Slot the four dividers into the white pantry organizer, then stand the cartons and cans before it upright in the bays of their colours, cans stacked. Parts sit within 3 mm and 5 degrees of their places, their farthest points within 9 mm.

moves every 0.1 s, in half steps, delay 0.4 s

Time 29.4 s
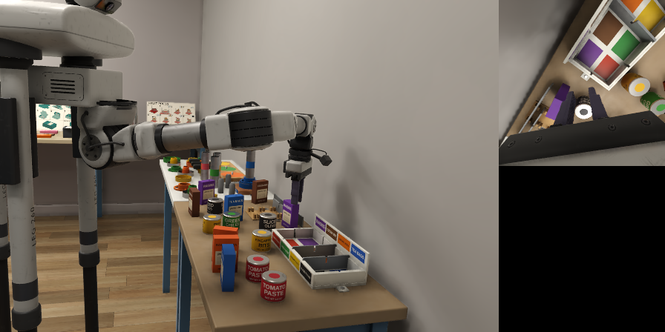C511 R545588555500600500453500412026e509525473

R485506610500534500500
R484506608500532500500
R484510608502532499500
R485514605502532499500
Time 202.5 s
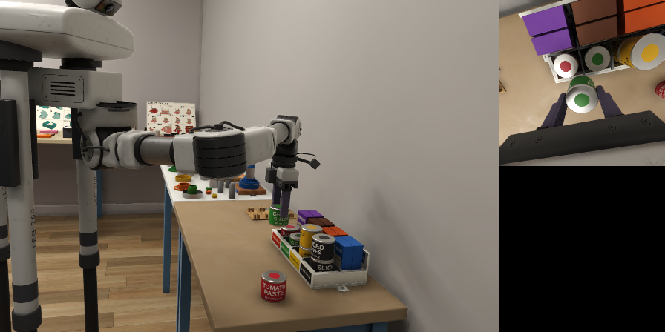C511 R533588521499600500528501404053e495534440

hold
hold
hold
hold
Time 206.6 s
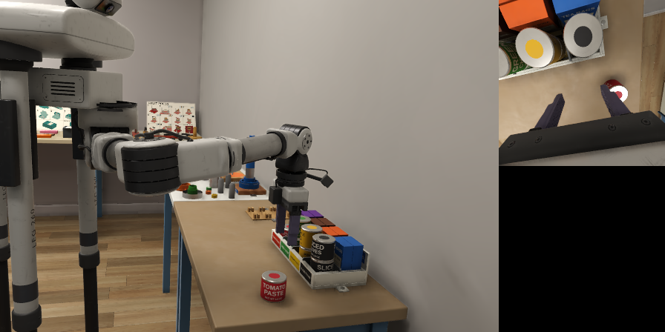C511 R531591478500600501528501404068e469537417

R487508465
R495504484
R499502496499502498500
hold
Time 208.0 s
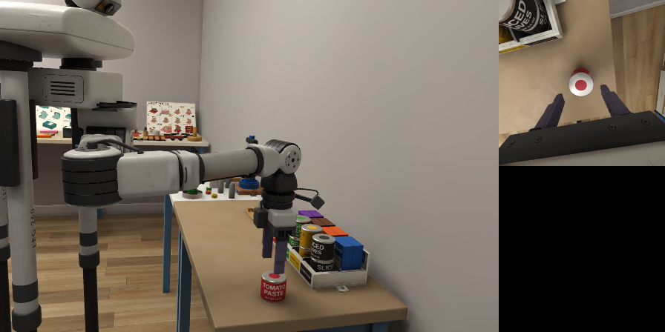C511 R524597457500600500528500404068e448541408

R500528500e501524502
R500514500e500508500
R500504500
hold
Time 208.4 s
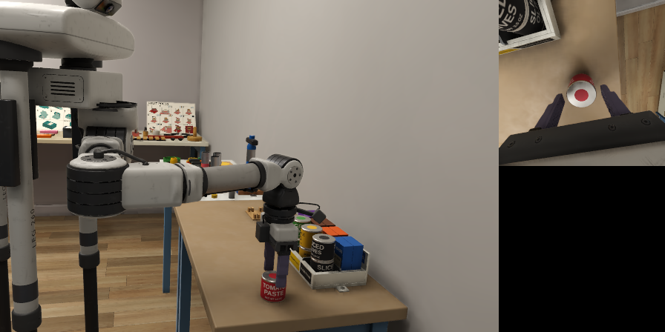C511 R525605457500600500528500404068e450545409

hold
R500488500
R499472503
R502448513
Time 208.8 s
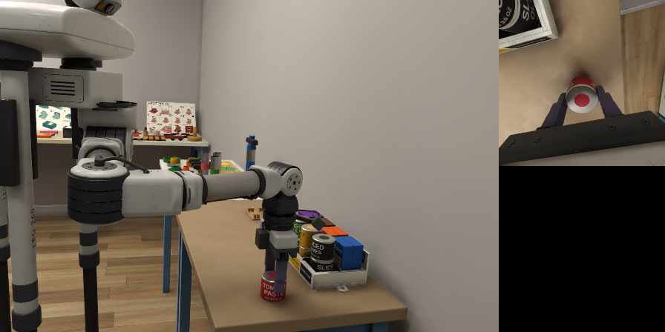C511 R525608457500600500528500404053e450548409

R502430529
R506426553
R509434576
R511448591
R511458598
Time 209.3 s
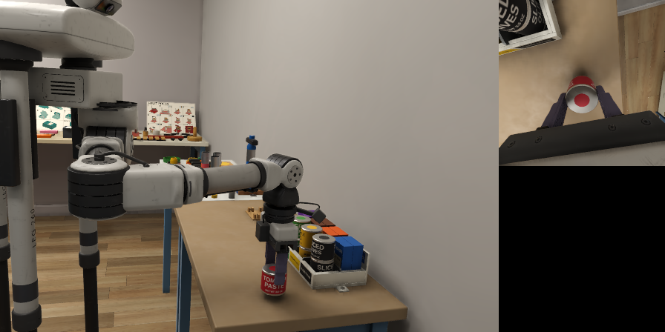C511 R525602458500600500528500404053e451544409

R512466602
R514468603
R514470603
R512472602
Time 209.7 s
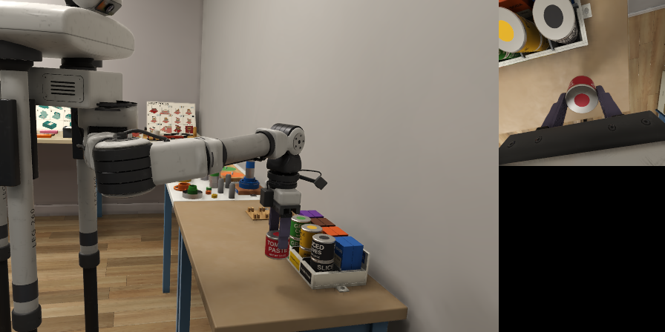C511 R527588473500600500528500404053e461536413

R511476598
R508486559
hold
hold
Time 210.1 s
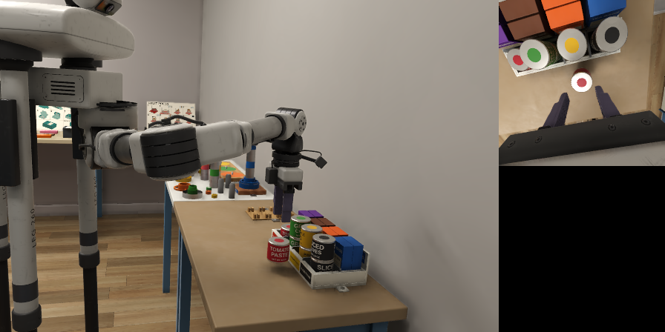C511 R530581495500600500528500404049e477531424

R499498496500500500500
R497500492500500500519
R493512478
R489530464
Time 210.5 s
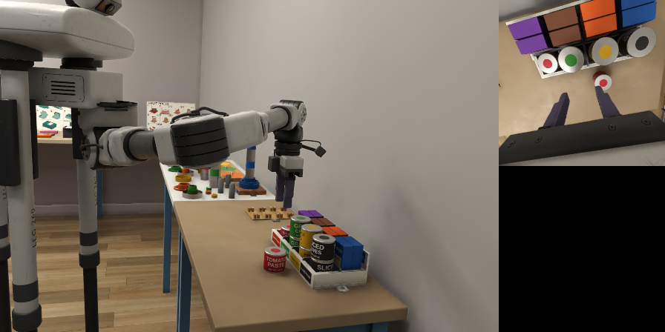C511 R532577509500600500528500404049e486528432

R484548453
R482560447
R483560449
R486552457
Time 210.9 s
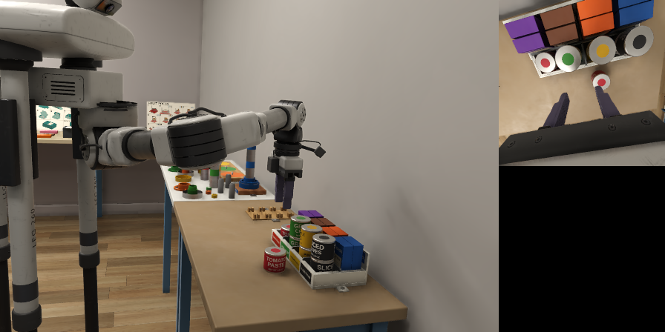C511 R531578506500600500528500404053e485528430

R490536470
R494522483
R497510492
hold
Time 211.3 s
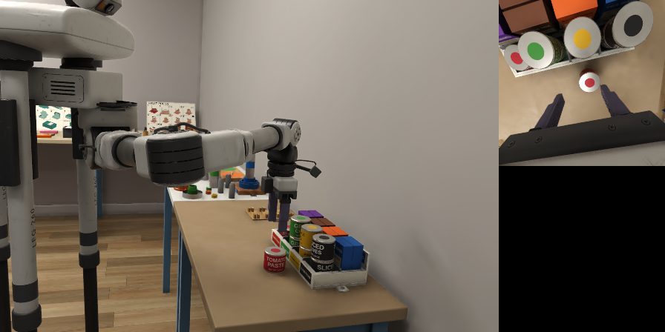C511 R528590496500600500528500404068e476535422

hold
R500500500
hold
hold
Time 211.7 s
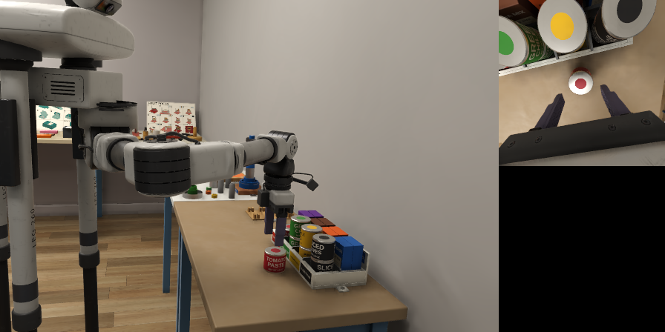C511 R526595491500600500528500404068e472538419

R507510503
R513520506
R510530505
R504536502
R502540499
R500540500500500500482
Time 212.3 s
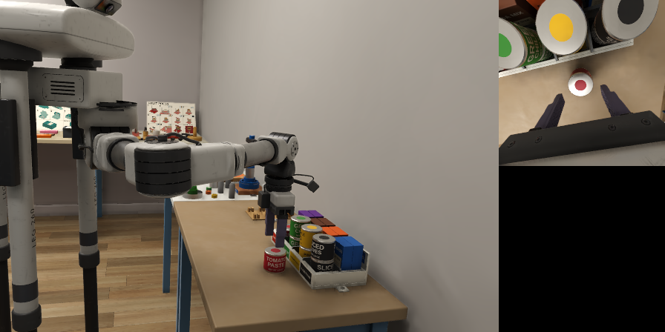C511 R527597492500600500528500404068e473538420

R500528500
R500514500
hold
hold
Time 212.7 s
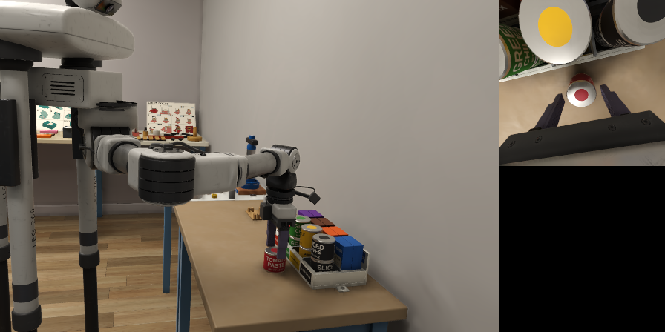C511 R528605492499600500528500404068e474542420

hold
hold
hold
hold
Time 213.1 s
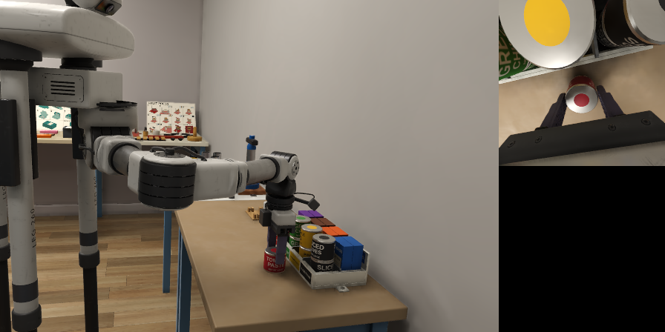C511 R528608492499600500528500404053e474544420

R500488500
R500472500
R500448500
R499426503
R500410512
R504404524
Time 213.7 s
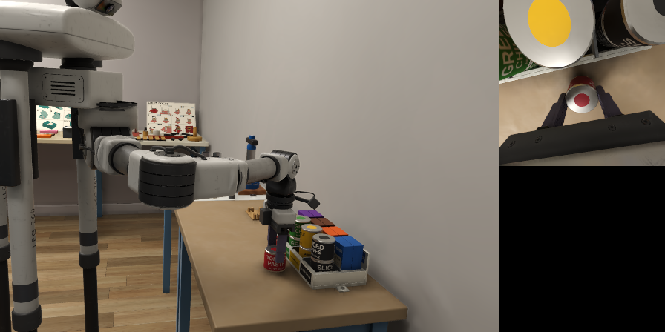C511 R528606492499600500528500404053e474543420

R508414545
R511430569
R513456587
R517480596
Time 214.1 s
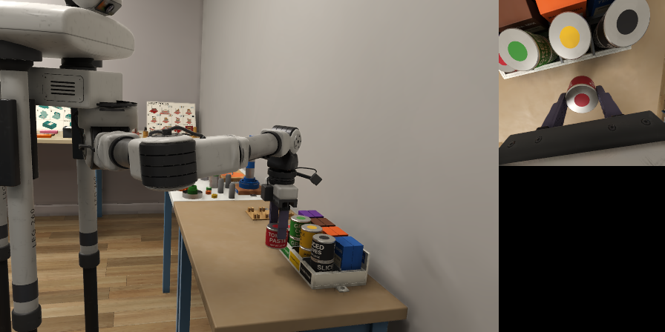C511 R528590494500600500528500404053e475536421

R518502601
R517518596
R512538578
R510552556
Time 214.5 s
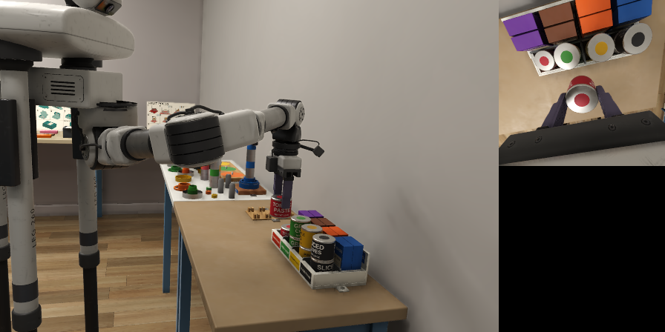C511 R531577509499600500528500404053e484527430

R505548530
R500534512
R501516502
R500506500
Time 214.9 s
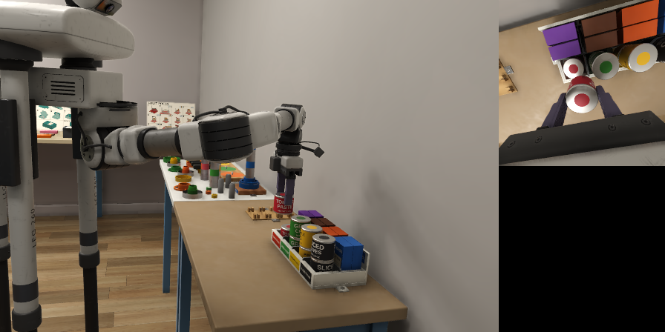C511 R534582528499600499528500404053e497527445

R500500500
hold
hold
hold
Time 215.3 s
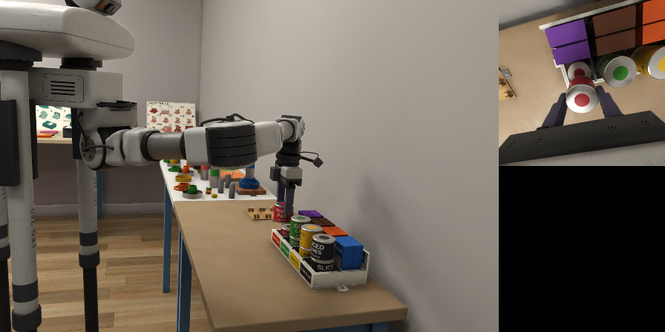C511 R535588530499600500528500404053e500531448

R508502502
R517504504
R523508506
R524510508
R518516505
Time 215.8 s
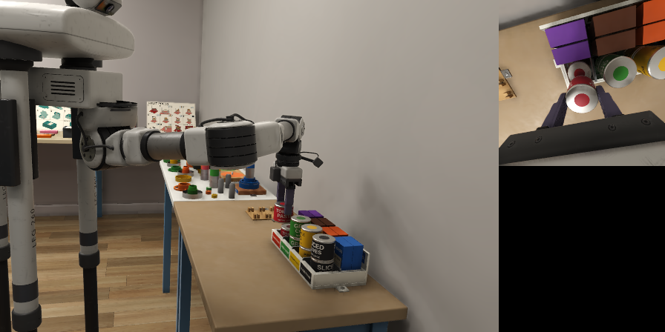C511 R535589530499600500528500404053e500531448

R509518503
R503514501
R500508500
R500504500
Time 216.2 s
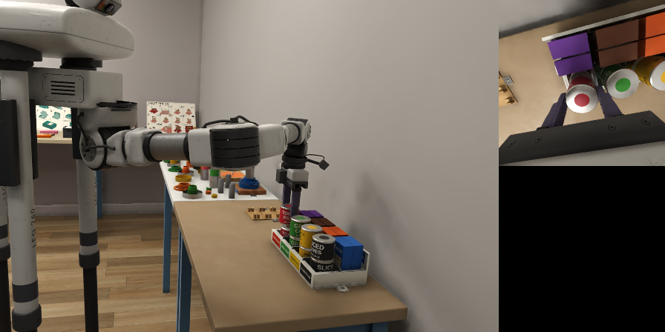C511 R540591532499600500528500404053e501532450

hold
hold
R500502500500500500505
hold
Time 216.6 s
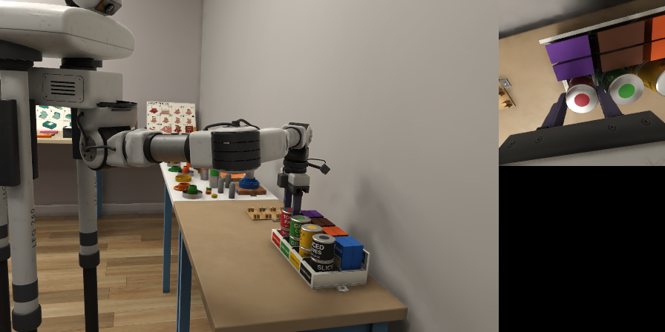C511 R540593532499600500528500404053e502533451

hold
hold
hold
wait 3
R500496500
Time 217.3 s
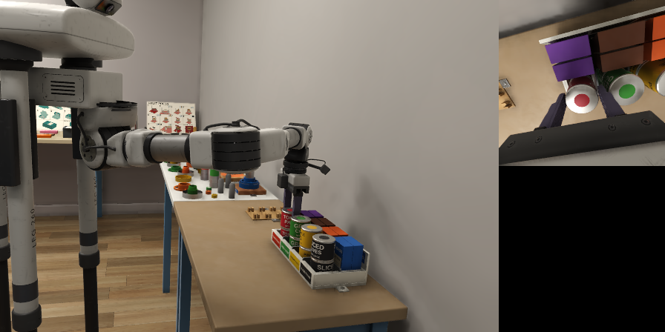C511 R540594532499600500528500404058e502533451

R500492500
R500486500
R500478500
R500466500
R498458497500500500532
R491454487
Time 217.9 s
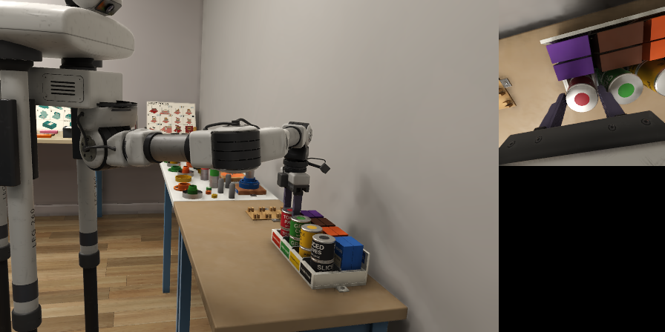C511 R540592532500600500528500404058e502533451

R483456473
R473452458
R464448445
R463452443
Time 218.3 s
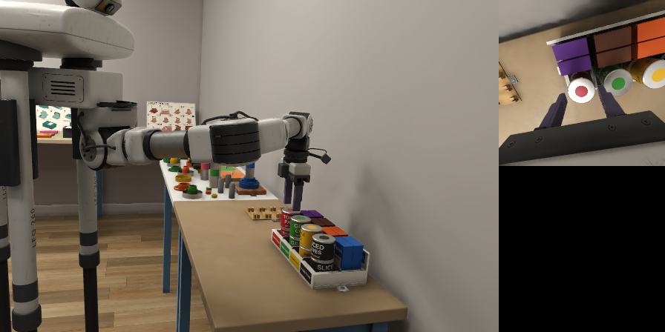C511 R540585531500600500528500404058e501530451

R467460450
R477474465
R486484478
R493494490
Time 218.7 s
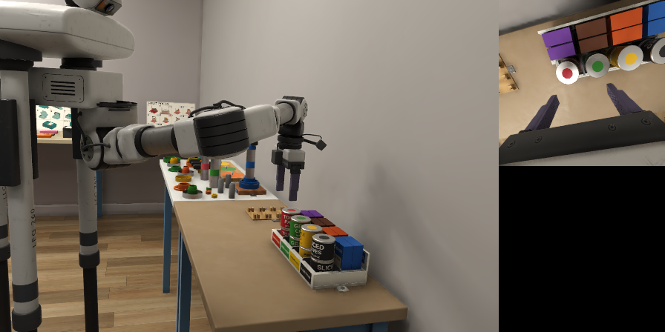C511 R534574521500600500528500404090e495525443

hold
hold
R500500500
hold
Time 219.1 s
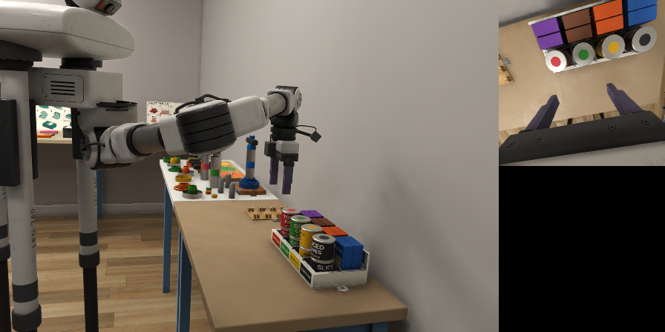C511 R529569515500600500528500404090e489522436

hold
hold
hold
hold
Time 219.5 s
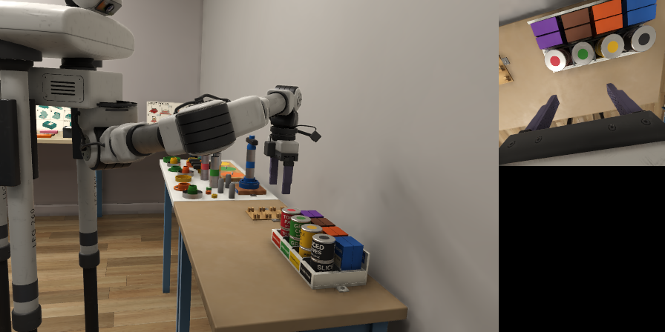C511 R529569515499600500528500404090e488522436

hold
hold
hold
hold
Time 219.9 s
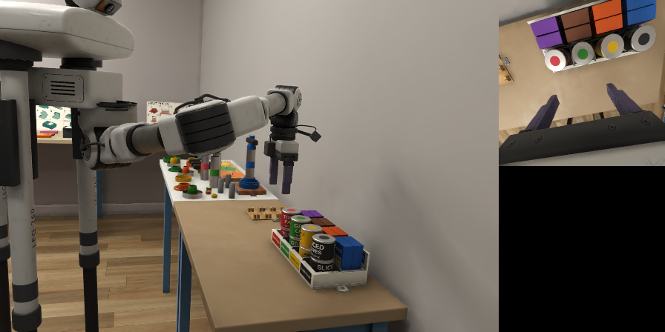C511 R529569515500600500528500404090e488522436

done
